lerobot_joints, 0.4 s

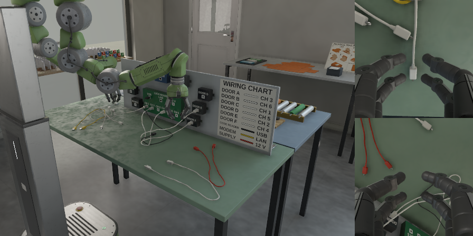R joints 49 -10 54 70 63 -151 -122, 351 -507 186, 0 1 -100, -71 70 0, 24, tips 18 -20 147, 18 20 147, -18 20 147, -18 -20 146. L joints 6 16 24 49 34 -107 -61, 561 248 40, -1 0 -100, -2 100 0, 24, tips 19 20 147, 18 -20 147, -18 -20 146, -18 20 146. Torso joints 823. Base. Camera -577 -1303 665, 70 60 -37, 65 -76 0
{"right_j1.pos": 49.3, "right_j2.pos": -9.5, "right_j3.pos": 53.9, "right_j4.pos": 69.5, "right_j5.pos": 63.1, "right_j6.pos": -150.9, "right_j7.pos": -122.0, "right_grip.pos": 19, "right_thumb_x.pos": 18.2, "right_thumb_y.pos": -19.9, "right_thumb_z.pos": 146.7, "right_index_x.pos": 18.4, "right_index_y.pos": 19.9, "right_index_z.pos": 146.5, "right_middle_x.pos": -18.4, "right_middle_y.pos": 19.9, "right_middle_z.pos": 146.7, "right_ring_x.pos": -18.4, "right_ring_y.pos": -20.2, "right_ring_z.pos": 146.5, "left_j1.pos": 6.0, "left_j2.pos": 15.7, "left_j3.pos": 23.5, "left_j4.pos": 48.8, "left_j5.pos": 33.9, "left_j6.pos": -107.0, "left_j7.pos": -60.7, "left_grip.pos": 19, "left_thumb_x.pos": 18.6, "left_thumb_y.pos": 19.8, "left_thumb_z.pos": 146.6, "left_index_x.pos": 18.4, "left_index_y.pos": -19.9, "left_index_z.pos": 146.6, "left_middle_x.pos": -18.4, "left_middle_y.pos": -20.0, "left_middle_z.pos": 146.4, "left_ring_x.pos": -18.4, "left_ring_y.pos": 20.0, "left_ring_z.pos": 146.5, "t1.pos": 822.6, "forward.pos": 0.0, "left.pos": 0.0, "turn_left.pos": 0.0}

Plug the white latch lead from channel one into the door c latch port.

{"right_j1.pos": 49.3, "right_j2.pos": -9.6, "right_j3.pos": 53.9, "right_j4.pos": 69.5, "right_j5.pos": 63.1, "right_j6.pos": -150.9, "right_j7.pos": -122.0, "right_grip.pos": 19, "right_thumb_x.pos": 18.2, "right_thumb_y.pos": -20.7, "right_thumb_z.pos": 146.9, "right_index_x.pos": 18.4, "right_index_y.pos": 20.6, "right_index_z.pos": 146.5, "right_middle_x.pos": -18.4, "right_middle_y.pos": 20.2, "right_middle_z.pos": 146.6, "right_ring_x.pos": -18.4, "right_ring_y.pos": -20.5, "right_ring_z.pos": 146.4, "left_j1.pos": 6.1, "left_j2.pos": 18.2, "left_j3.pos": 19.2, "left_j4.pos": 45.8, "left_j5.pos": 31.0, "left_j6.pos": -100.1, "left_j7.pos": -63.8, "left_grip.pos": 19, "left_thumb_x.pos": 18.6, "left_thumb_y.pos": 19.8, "left_thumb_z.pos": 146.7, "left_index_x.pos": 18.4, "left_index_y.pos": -19.3, "left_index_z.pos": 146.7, "left_middle_x.pos": -18.4, "left_middle_y.pos": -20.1, "left_middle_z.pos": 146.1, "left_ring_x.pos": -18.4, "left_ring_y.pos": 20.7, "left_ring_z.pos": 146.6, "t1.pos": 822.6, "forward.pos": 0.1, "left.pos": 0.1, "turn_left.pos": 0.0}
